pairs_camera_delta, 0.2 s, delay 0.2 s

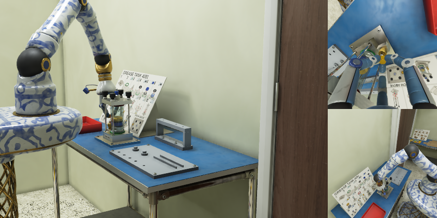R -243 23 1904, 11 99 0, 47 -5 88, 11, tips 0 -13 146, 12 7 146, -11 7 146. Base. Camera 472, 0 -98 -19

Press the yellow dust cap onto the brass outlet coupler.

position x=+5 y=+13 z=-3 grip=-11 thumb thumb_x=+0 thumb_y=+7 thumb_z=-3 index index_x=-9 index_y=-6 index_z=-6 middle middle_x=+8 middle_y=-5 middle_z=-4 | base forward=+0 left=+0 turn_left=+0.0
